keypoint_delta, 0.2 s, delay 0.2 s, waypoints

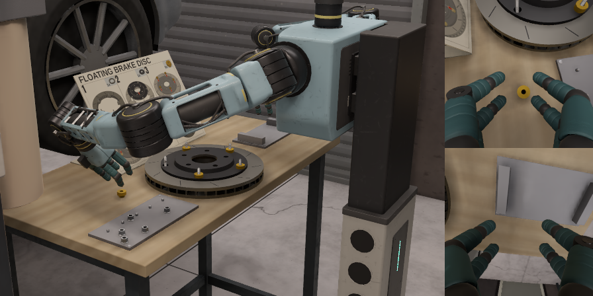R 143 577 1939, 9 99 -4, 40 0 92, 59, tips 19 -37 131, 19 38 131, -19 37 131, -19 -37 131. L -267 633 1530, 41 79 45, 73 1 -68, 35, tips 19 25 131, 19 -26 131, -19 -26 131, -19 25 131. Base. Camera 1546, 0 35 94, 100 0 0

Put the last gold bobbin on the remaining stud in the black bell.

R501500501500499502497500493t500500500i500500500m500501500r500500500 L535484544399548388433549413t500500500i500500500m500500500r500500500 B500500500
